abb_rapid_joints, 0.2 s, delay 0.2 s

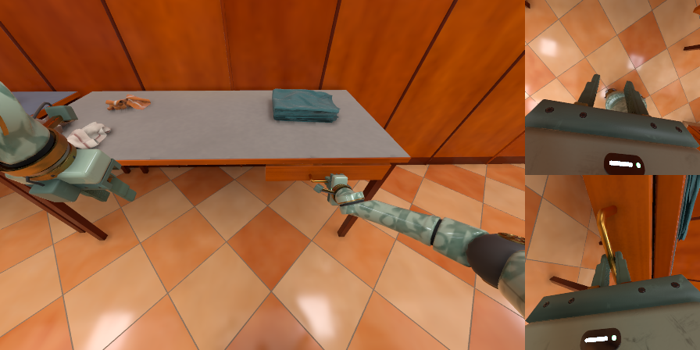R joints 68 39 -83 74 -1 -40 14, 727 -276 674, 88 0 -47, 47 0 88, 12. L joints 91 71 -54 136 133 -127 108, 439 294 942, 27 0 -96, 1 -100 0, 44. Torso joints 185. Base. Head 0 45. Camera 221 0 1218, 70 0 -71, 0 -100 0
T_ROB_R: MoveAbsJ [67.9,39.2,-83.4,74.3,-0.5,-40.4,14.0], vmax, fine, tool0;
T_ROB_R: g_MoveTo 11.7;
T_ROB_L: MoveAbsJ [90.8,70.9,-53.7,135.9,133.4,-127.3,107.7], vmax, fine, tool0;
T_ROB_L: g_MoveTo 44.3;
Set_torso [184.5];
Set_base [0.0,0.0,0.0];
Set_head [0.1,45.1];

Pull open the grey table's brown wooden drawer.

T_ROB_R: MoveAbsJ [65.9,43.4,-83.7,82.8,-1.0,-45.4,17.4], vmax, fine, tool0;
T_ROB_R: g_MoveTo 0.2;
T_ROB_L: MoveAbsJ [91.0,71.0,-53.6,136.1,133.6,-127.3,107.8], vmax, fine, tool0;
